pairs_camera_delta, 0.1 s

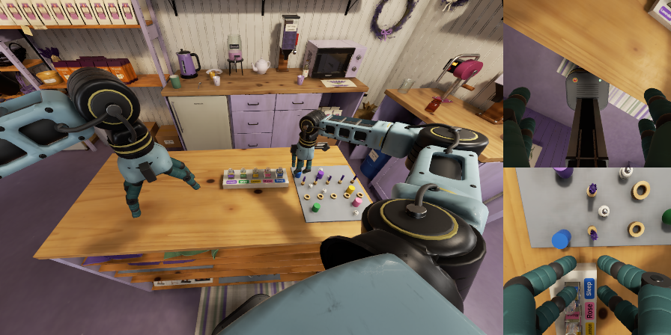R 202 2 715, 0 68 73, 3 73 -68, 20, tips 19 -18 130, 19 18 130, -19 19 130, -19 -19 130. L -200 57 389, 0 68 73, 84 -40 37, 112, tips 19 66 131, 19 -66 131, -19 -66 131, -19 66 131. Head -33 47. Camera 636, 0 -69 -73

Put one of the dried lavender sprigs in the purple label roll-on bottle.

R: position x=+17 y=+20 z=+8 rotation rx=-0.3 ry=+0.1 rz=+0.0 grip=-14 thumb thumb_x=+0 thumb_y=+8 thumb_z=-2 index index_x=+0 index_y=-12 index_z=-4 middle middle_x=+0 middle_y=-11 middle_z=-4 ring ring_x=+0 ring_y=+11 ring_z=-3 | L: position x=+0 y=+0 z=+0 rotation rx=+0.0 ry=-0.1 rz=-0.1
